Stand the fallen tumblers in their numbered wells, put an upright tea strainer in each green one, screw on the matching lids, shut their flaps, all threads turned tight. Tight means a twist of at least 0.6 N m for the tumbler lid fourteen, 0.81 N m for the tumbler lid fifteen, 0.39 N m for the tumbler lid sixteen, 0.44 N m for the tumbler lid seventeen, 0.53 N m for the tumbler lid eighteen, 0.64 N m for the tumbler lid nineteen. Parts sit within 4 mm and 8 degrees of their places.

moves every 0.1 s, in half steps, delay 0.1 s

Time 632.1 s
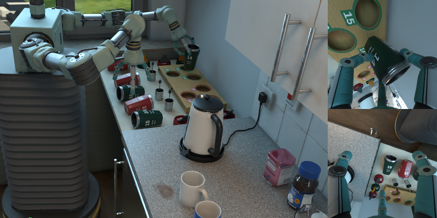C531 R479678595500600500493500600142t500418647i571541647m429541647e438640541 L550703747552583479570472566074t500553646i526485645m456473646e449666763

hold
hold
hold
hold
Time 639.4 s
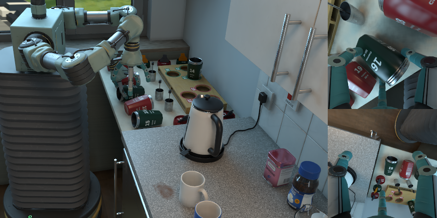C531 R479678594500600500494500600142t500418647i571541647m429541647e437640541 L469732680539590519496522403097t500556646i549472646m450471647e462652732

L502502502i495503500m504503500
Lt500498500i499500500m500501500
Lt500497500
Lt500496500i492504500m508504500
Lt500484499i476514496m524514497
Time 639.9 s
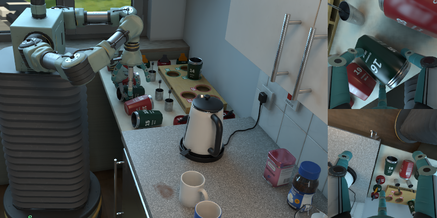C531 R479678594500600500494500600142t500418647i571541647m429541647e437640541 L470732680539590519496522403094t500555646i546473646m451472647e462652732

Lt500472496i463522489m538522490
Lt500469494i460523486m540523487
L496496502i462522487
L496490502i465520489m538526487
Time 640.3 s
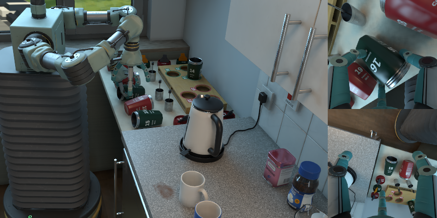C531 R478678594500600500494500600142t500418647i571541647m429541647e437640541 L470731680541589519497522403084t500551646i540477645m456470647e462651731

L496472502i467519490m537528487
L496448502i469517490m536530486
L501428508498498504500t500472494i473515491
L510416519496496502500t500471494i481510494m535532486
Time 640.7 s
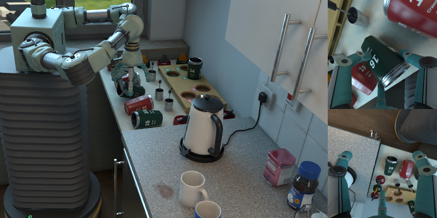C531 R479678594500600500494500600142t500418647i571541647m429541647e437640541 L470724680540590519497522403072t500551646i525485643m458470646e462646733

L527412541486486500500t500470493i490504497m534534485
L545414564474472497500i491503498m533535485
L564422588458454495500m530536486
L577432603442436495500t500471494m529537487
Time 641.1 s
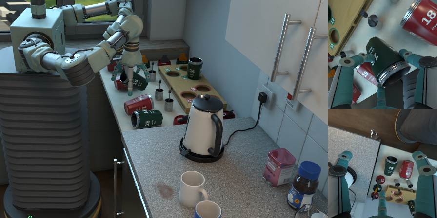C531 R479678594500600500494500600142t500418647i571541647m429541647e437640541 L477709689539591512512508401071t500551646i525485643m458470646e455639751

L585446615432422498500
L589460621427416502500t500472494i493502498m529537486
L590474625427414508500i495502499m529537486
L592486625426412512500i496501500m529538486
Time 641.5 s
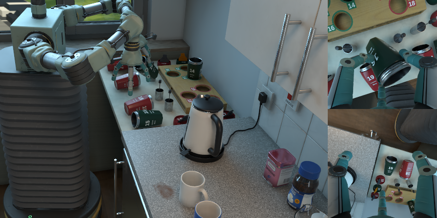C531 R479678594500600500494500600142t500418647i571541647m429541647e437640541 L493701710537593490558469424072t500551646i524485643m456472647e440650778

L594494628425412520500
L596498628427414524500t499471494i498500500
L596500626430420528500t499471494i499499500m529538485
L594504624438430527500
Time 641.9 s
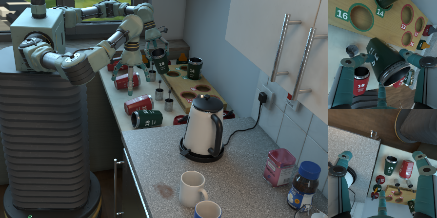C531 R479678594500600500494500600142t500418647i571541647m429541647e437640541 L511701732534588467590459483072t500552646i524485644m455473647e431661787

L584516610451444525500t499471494i500499500
L568534590466462518500
L545536560481478512500t499471494i501500501m530537486
L521524531
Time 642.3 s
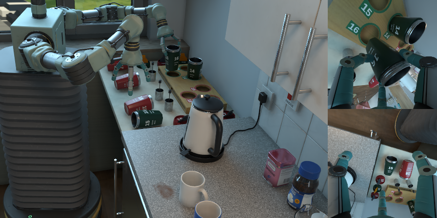C531 R479678594500600500494500600142t500418647i571541647m429541647e437640541 L524706749533583455594472518073t500552646i524484644m455473647e435666783

L505506509498496500500
hold
hold
hold
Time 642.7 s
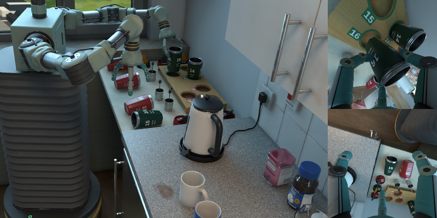C531 R479677594500600500494500600142t500418647i571541647m429541647e437640541 L525707750534582455594472520074t500552646i525484645m455473647e435666783

L498496500
L498498500
L496508502502502498500t499471494i501501500m530536486
L495524506
L495542506
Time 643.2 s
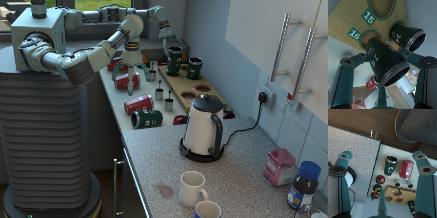C531 R479678594500600500494500600142t500418647i571541647m429541647e437640541 L525709750534583455594471519074t500552646i526484645m455473647e435667783

L496550504
L496544500
L496536500t499478497m527528491
L498522500t500493499m509509499
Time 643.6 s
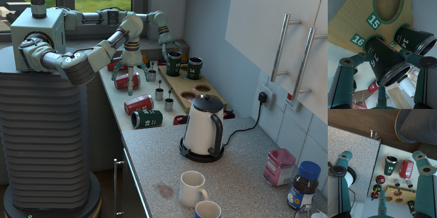C531 R479678594500600500494500600142t500418647i571541647m429541647e437640541 L525717751534583455594471519074t500552646i527484645m455473647e434672783

L498512500t500501500i501500500m499500500
Lt500502500i502499500m497500500
L496500498t500503500i503498500m496500500
Lt500503500i504497500m496499500
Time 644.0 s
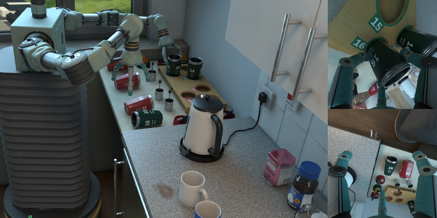C531 R479678594500600500494500600142t500418647i571541647m429541647e437640541 L525720751534583455594471519079t500554646i528484645m453470647e434673783

Lt500510500i517490501m490496500
Lt500508500i521488501m493497500
Lt500504500i518490501m497500500
Lt500497500m503502499
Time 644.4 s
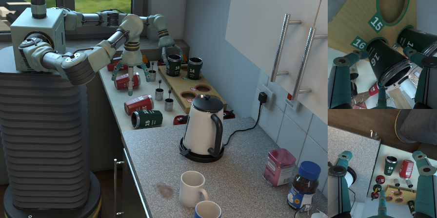C531 R479678594500600500494500600142t500418647i571541647m429541647e437640541 L525720751534583455594471519103t500563646i545474646m445468647e434673783

L496496500m503502500
hold
L496496500
L496496500
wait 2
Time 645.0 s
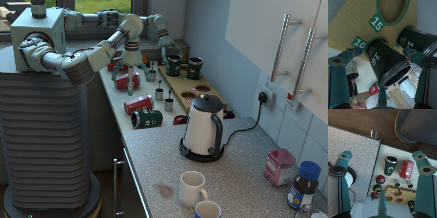C531 R479678594500600500494500600142t500418647i571541647m429541647e437640541 L525720751534583455594471519103t500560646i551471646m448470647e434673783

L494488503i501500500
L489478509t500503500i503498500m498499500
L482458520
L472444529m498499500
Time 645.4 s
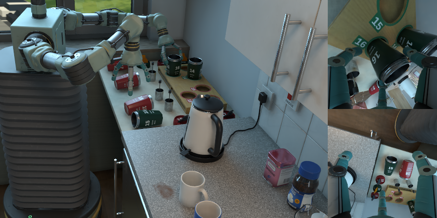C531 R479678594500600500494500600142t500418647i571541647m429541647e437640541 L524717753534583455594471519106t500562646i553469646m447469647e433671784

L460436536500500502500
L446440536499498506500i501500500
L426450534500488518500
L408462532500476532500
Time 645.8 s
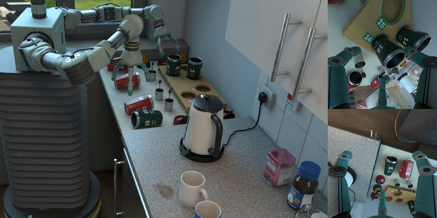C531 R479678594500600500494500600142t500418647i571541647m429541647e437640541 L515707759532584456595475521108t500562646i554469647m446469647e426666791

L388476529504460553500
L374488528506446569500
L366494525513434582500
L362496524520428585500
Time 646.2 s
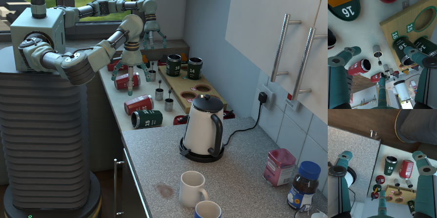C531 R479677594500600500494500600142t500418647i571541647m429541647e437640541 L493704765510593465587509549108t500562646i554469647m446469647e418659796

L362496524529424584500
L364502525535424581500
L377522522538430573500
L395544518537440561500
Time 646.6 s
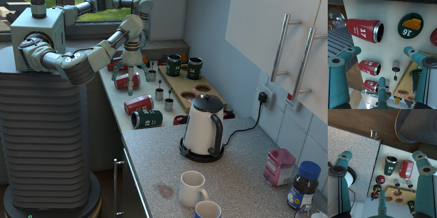C531 R479678594500600500494500600142t500418647i571541647m429541647e437640541 L469705770475595481545529585108t500562646i554469647m446469647e414654798

L426560514531458546500
L453560509521472529500
L475542503512486516500
hold
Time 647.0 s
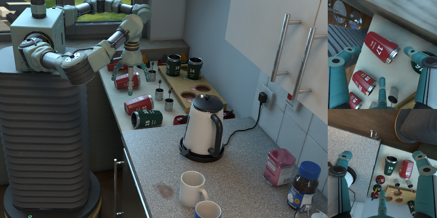C531 R479678594500600500494500600142t500418647i571541647m429541647e437640541 L458716772458590487520522595108t500562646i554469647m446469647e414658798

hold
hold
hold
hold
L500498498
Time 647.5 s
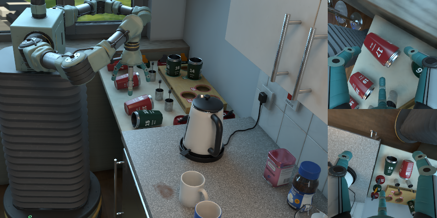C531 R479678594500600500494500600142t500418647i571541647m429541647e437640541 L458716772458590488519522596108t500562646i554469647m446469647e414658798

L502498498
hold
hold
hold
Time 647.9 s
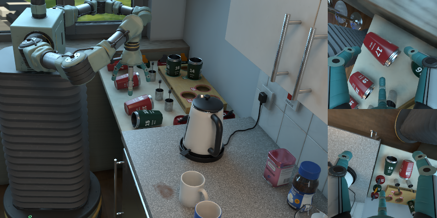C531 R479678594500600500494500600142t500418647i571541647m429541647e437640541 L458716772458590488519522596108t500562646i554469647m446469647e415658798

L492508497
L487522494500502500500
L477544491
L469558490
L469556490
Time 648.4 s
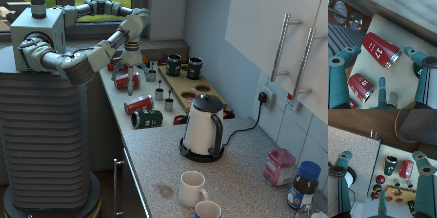C531 R479678594500600500494500600142t500418647i571541647m429541647e437640541 L456722771458590489520522596108t500562646i554469647m446469647e413662799

L475544493t500495500i496502500m503502500
L483530494t500494500m504502500
L486524496i495503500m504502500
L490516497i495503500m504502500
